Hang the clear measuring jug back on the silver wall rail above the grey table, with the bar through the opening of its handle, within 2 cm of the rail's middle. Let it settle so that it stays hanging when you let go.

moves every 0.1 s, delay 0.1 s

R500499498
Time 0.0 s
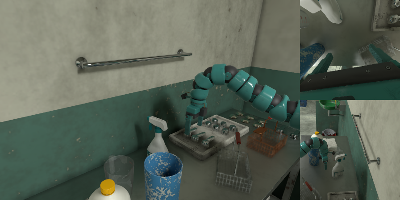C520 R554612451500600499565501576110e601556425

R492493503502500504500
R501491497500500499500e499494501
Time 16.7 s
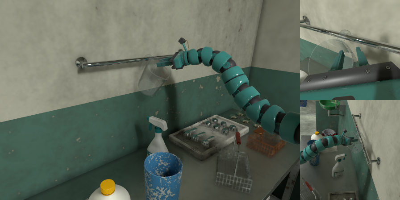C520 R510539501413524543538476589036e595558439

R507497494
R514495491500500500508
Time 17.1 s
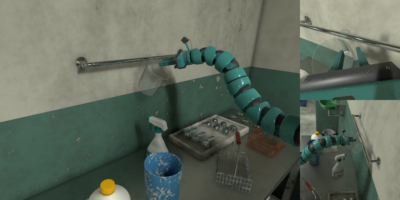C520 R515538498413524543538476589036e596560438

R529490475496500496500
R528489471495499495532
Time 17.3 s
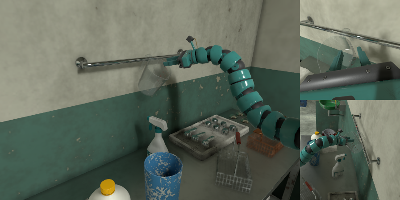C520 R521537495413525543538477590053e598562438

R525490472494499495500
R520492476495499496505
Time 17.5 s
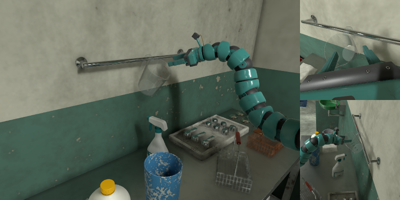C520 R527535489414530542537479590075e601561437

R514495482496499497500
R509497488497500498500
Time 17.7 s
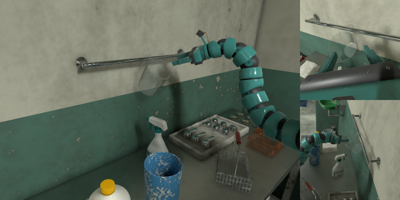C520 R531533485415533541536481591080e604559436

hold
R500499496
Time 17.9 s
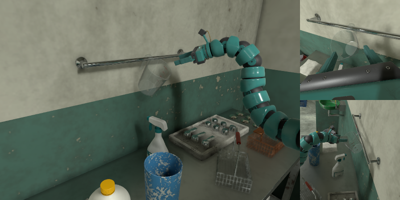C520 R532533483415535541537482591080e605558436

hold
hold
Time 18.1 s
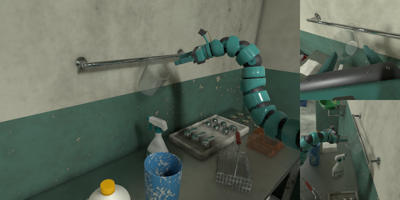C520 R532533483415535540536482591080e605558436

hold
hold
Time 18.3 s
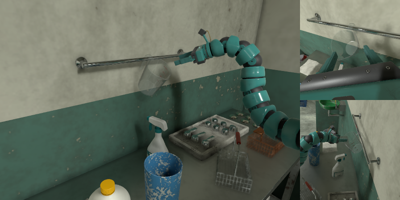C520 R532533483415535540536482591080e605558436

hold
hold
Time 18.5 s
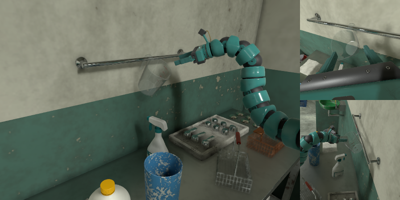C520 R532533483415535540536482592080e605558436

hold
hold
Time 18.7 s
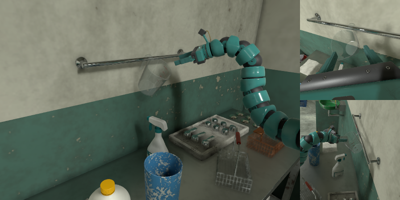C520 R532533483415535540536482592080e605558436

hold
hold
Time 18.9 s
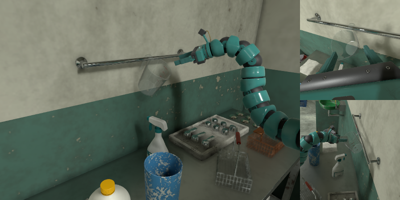C520 R532533483415535540536482592080e605558436

done
